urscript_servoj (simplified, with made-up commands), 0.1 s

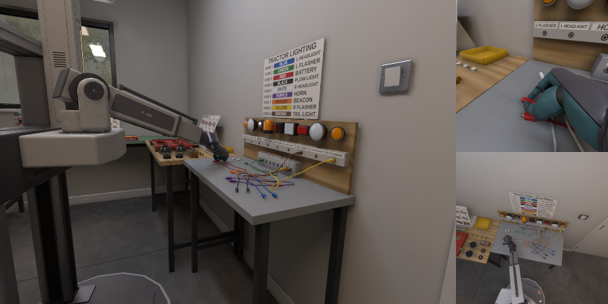R joints -35 70 122 48 -24 -10, 591 491 793, -12 61 -78, 94 33 10, 0, tips 18 38 121, 16 59 122, 7 33 78, -8 29 70, -17 30 61. Torso joints 634. Base. Camera 334 -853 1074, 23 96 -17, 97 -23 2
servoj([-0.6030, 1.2258, 0.122, 0.8346, -0.4136, -0.1687])
rq_move(255)
set_thumb([0.018, 0.038, 0.121])
set_index([0.016, 0.059, 0.122])
set_middle([0.007, 0.033, 0.078])
set_ring([-0.008, 0.029, 0.070])
set_little([-0.017, 0.030, 0.061])
set_torso([0.634])
set_base([0.000, 0.000, 0.0000])

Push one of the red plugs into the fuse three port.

servoj([-0.5979, 1.2452, 0.116, 0.7948, -0.4236, -0.1181])
set_thumb([0.017, 0.056, 0.113])
set_index([0.020, 0.040, 0.115])
set_middle([0.007, 0.032, 0.074])
set_ring([-0.008, 0.028, 0.066])
set_little([-0.016, 0.031, 0.059])
set_base([0.000, 0.000, 0.0002])
